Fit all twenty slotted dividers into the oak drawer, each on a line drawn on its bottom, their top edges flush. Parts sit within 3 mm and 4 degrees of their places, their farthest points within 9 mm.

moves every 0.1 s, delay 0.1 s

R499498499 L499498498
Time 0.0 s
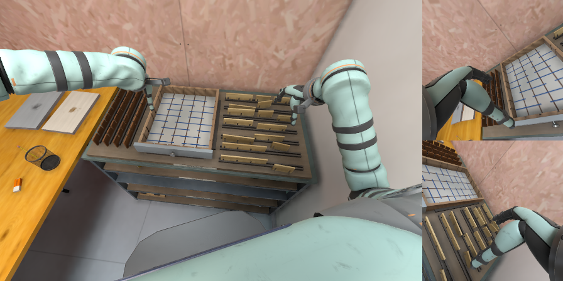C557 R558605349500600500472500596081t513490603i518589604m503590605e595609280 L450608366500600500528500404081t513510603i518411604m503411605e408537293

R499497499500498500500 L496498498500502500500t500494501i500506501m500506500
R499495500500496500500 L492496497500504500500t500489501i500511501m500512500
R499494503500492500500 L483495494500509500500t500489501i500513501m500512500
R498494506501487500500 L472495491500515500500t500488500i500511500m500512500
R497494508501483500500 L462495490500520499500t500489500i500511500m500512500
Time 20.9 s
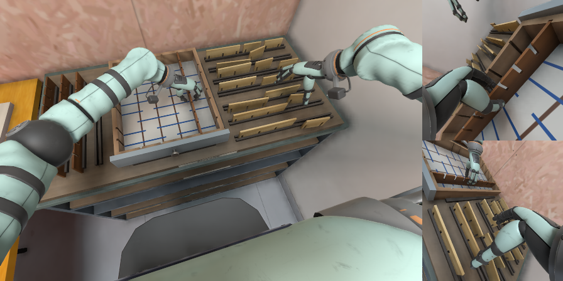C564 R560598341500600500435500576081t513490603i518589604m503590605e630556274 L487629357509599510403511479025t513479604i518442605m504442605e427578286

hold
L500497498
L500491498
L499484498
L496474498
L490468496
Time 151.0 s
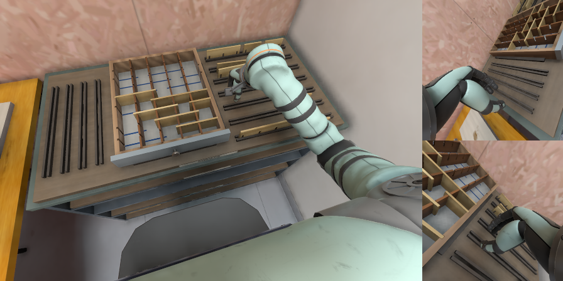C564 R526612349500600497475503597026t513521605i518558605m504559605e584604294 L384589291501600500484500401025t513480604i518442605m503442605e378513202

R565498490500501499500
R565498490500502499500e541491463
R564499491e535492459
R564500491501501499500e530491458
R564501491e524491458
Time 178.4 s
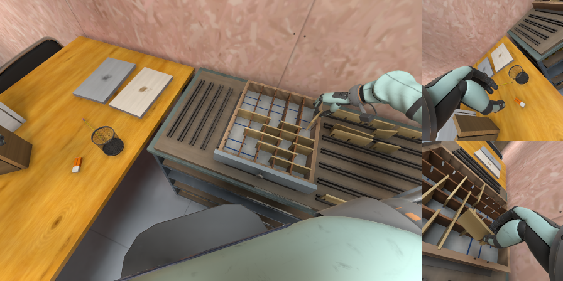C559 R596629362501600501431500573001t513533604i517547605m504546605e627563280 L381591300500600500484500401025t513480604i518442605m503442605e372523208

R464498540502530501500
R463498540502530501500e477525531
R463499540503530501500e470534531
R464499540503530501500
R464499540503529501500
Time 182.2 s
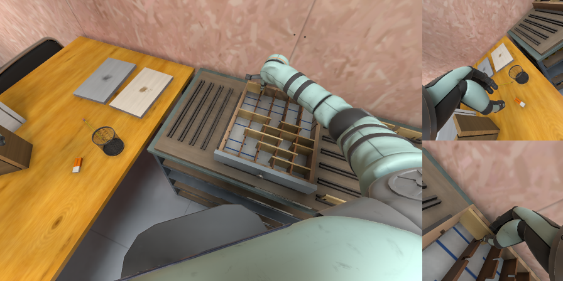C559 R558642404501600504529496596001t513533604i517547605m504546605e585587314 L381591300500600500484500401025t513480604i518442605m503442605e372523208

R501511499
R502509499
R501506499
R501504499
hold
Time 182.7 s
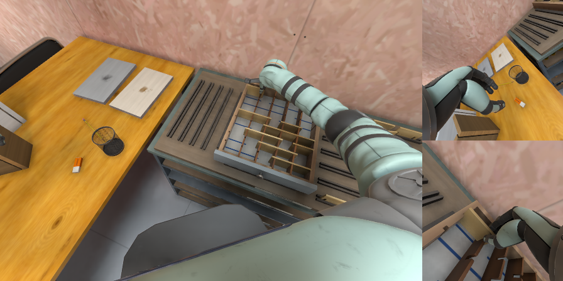C559 R558646404501600504529496596001t513533604i517547605m504546605e583588314 L381591300500600500484500401025t513480604i518442605m503442605e372523208

hold
Rt502517493
Rt501511496i500491497m500495498
R501501499t500504499i500497499m500498499
R501500499t500499500i500501500m500501500
R501499499t500499500m500501500
R501498499t500498500i500502500m500502500
R501492499t500497500i500502500m500502500
R501485499t500494500i500506500m500506500
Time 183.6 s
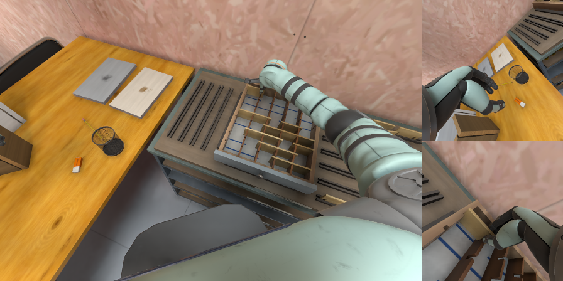C560 R558645403501600503529496596006t513531604i517549605m504548605e583588313 L381591299500600500484500401025t513480604i518442605m503442605e372523208

R500484498499502500500i500504500
R499487496497503501500t499496500
R498492494495504502500
R498497493494506502500
R499501495496504502500t500499500
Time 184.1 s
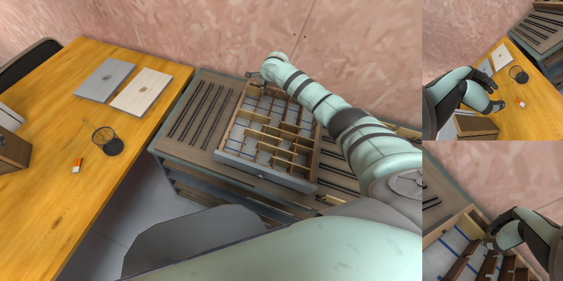C559 R557640402499600498534502594016t513525604i517553605m504554605e583587314 L381591299500600500484500401025t513480604i518442605m503442605e372523208

R500503497498502501500
R500505498
R500508498
R500511499i501501500
R501512499
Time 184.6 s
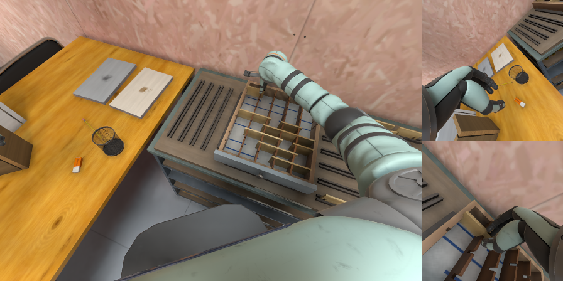C559 R557642401498600496537505593017t513525604i517554605m504554605e582588314 L381591300500600500484500401025t513480604i518442605m503442605e372523208

R501510499m499501500
R501508499
R501506498
Ri500501501
hold
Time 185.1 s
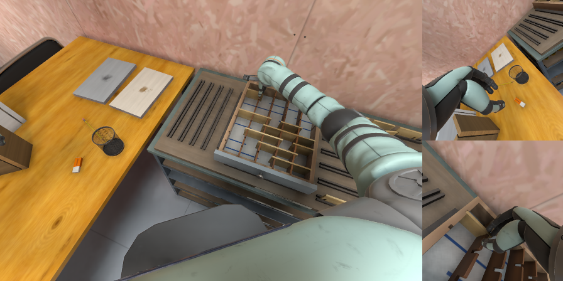C559 R557646401498600496537505593017t513525604i518553605m503554605e581589314 L381591300500600500484500401025t513480604i518442605m503442605e372523208

R501503499
hold
hold
R501496499t500498500i500504501m501502500
R500488498t500496500i500508501m501505500e506495501
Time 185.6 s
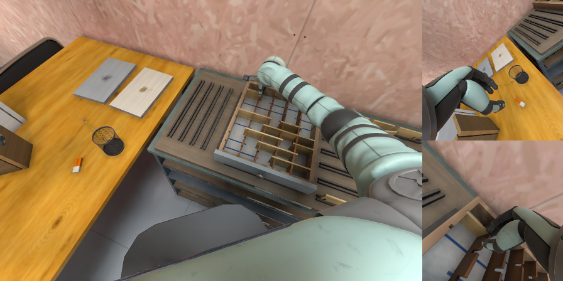C559 R557646401498600496537505593017t513525604i518553605m503554605e581589314 L381592300500600500484500401025t513480604i518442605m503442605e372524208

R498473494i500505500m500503500
R495461489i500502499
R490457480501499500500
R484457472i500499500
R481461466501499499500
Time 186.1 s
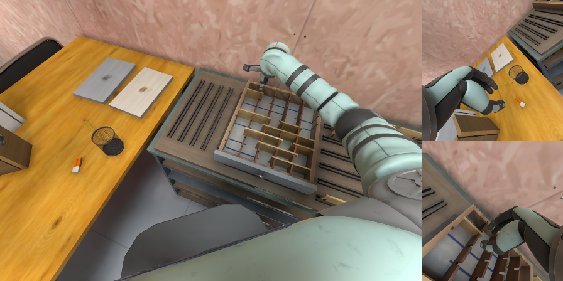C560 R553629394498600497536504593025t513521604i518558605m503558605e587586312 L381591299500600500484500401025t513480604i518442605m503442605e372523207

R479465463
R477468461500499500500e505501497
R476471460501499500500
R477475460
R479477463500499499500
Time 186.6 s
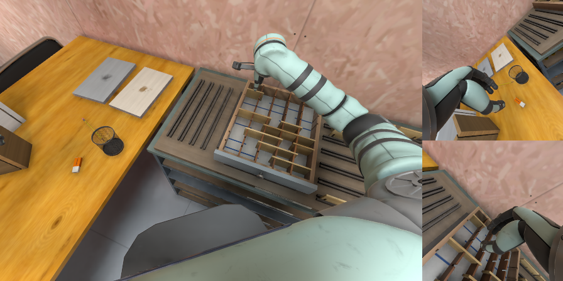C560 R541611374499600500535501594025t513521604i518558606m503558605e592587309 L381591299500600500484500401025t513480604i518442605m503442605e372523208

R483481469500499499500
R487486476
R490491483500500500500
R493494488e500493505
hold
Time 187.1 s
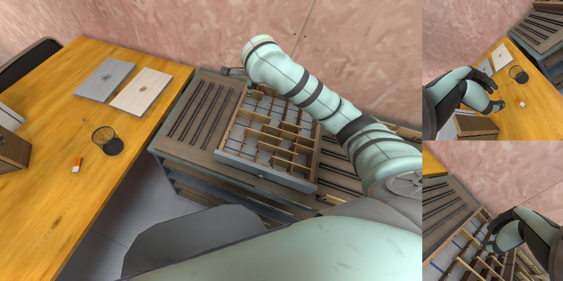C560 R533604361500600501534499594025t513521604i518558606m503558605e589589310 L381591299500600500484500401025t513480604i518442605m503442605e373523208

R500498498
hold
hold
B497496499
B490486497
R504498498 B482474493
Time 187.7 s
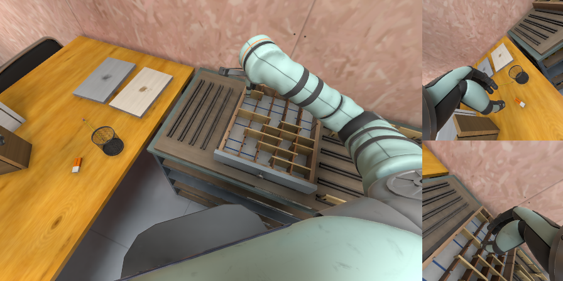C560 R533603360500600500534500594025t513521604i518558606m503558605e593587310 L382592299501600500484500401025t513480604i518442605m503442605e376523207

B477466491
B476465491
B480472493
B489485496
hold
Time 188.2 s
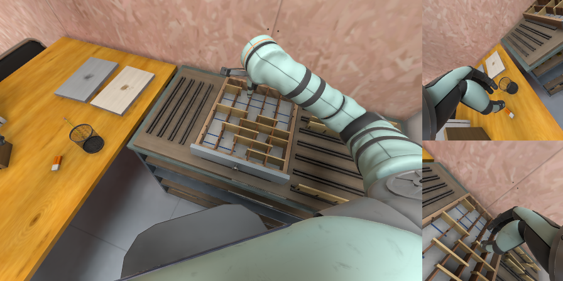C559 R532603360499600501534500594025t513521604i518558606m503558605e586587312 L380590299499600501484500401025t513480604i518442605m503442605e369523208

hold
hold
hold
hold
hold
